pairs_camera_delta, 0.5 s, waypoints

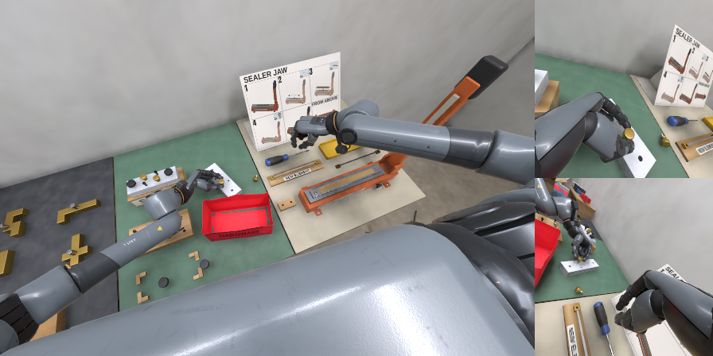R 106 -114 689, -17 40 90, -87 -48 5, 0, tips 17 37 124, 24 56 125, 6 44 75, -13 40 67. L -179 15 758, 82 13 55, 31 71 -63, 7, tips 17 -29 123, 25 -61 125, 6 -45 67, -13 -42 60. Base. Camera 718, 0 -50 -87

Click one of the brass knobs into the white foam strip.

R: position x=+0 y=+0 z=+0 thumb thumb_x=+0 thumb_y=+0 thumb_z=+0 index index_x=+0 index_y=+0 index_z=+0 middle middle_x=+0 middle_y=+0 middle_z=+0 ring ring_x=+0 ring_y=+0 ring_z=+0 | L: position x=+1 y=+7 z=+13 rotation rx=-0.5 ry=-1.6 rz=+1.0 grip=-7 thumb thumb_x=+2 thumb_y=-5 thumb_z=-1 index index_x=-1 index_y=+5 index_z=-1 middle middle_x=+0 middle_y=+0 middle_z=+0 ring ring_x=+0 ring_y=+0 ring_z=+0 | base forward=+0 left=+0 turn_left=+0.0
